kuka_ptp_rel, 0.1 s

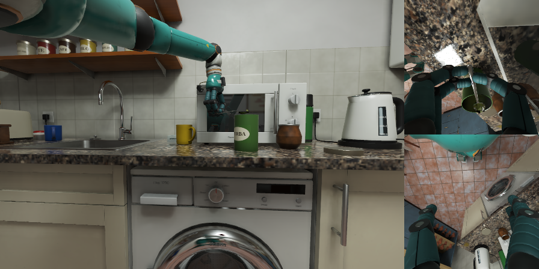R joints 169 41 -78 72 143 -115 -7, 304 16 390, 0 0 -100, 0 100 0, 126, tips 0 -75 146, 12 74 147, -12 74 147. L joints 136 80 -109 55 -62 93 13, 585 472 134, 6 -8 -100, 97 23 4, 3, tips 0 10 129, 12 -13 130, -12 -7 131. Torso joints 397. Camera 157 69 82, 65 76 -5, 76 -65 0

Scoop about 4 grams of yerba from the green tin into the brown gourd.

L: PTP_REL {A1 -0.52, A2 1.75, A3 0.85, A4 0.74, A5 1.69, A6 -1.08, A7 -0.02}
L: GRIP(0.6)
